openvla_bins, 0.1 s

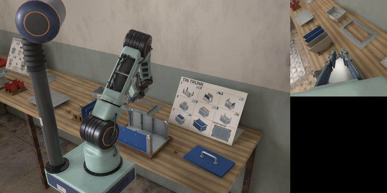R -83 21 1667, -31 42 85, 87 -25 43, 22. Base. Camera 972, -3 -89 -45

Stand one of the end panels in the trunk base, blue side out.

112 125 135 128 145 137 41 128 128 128
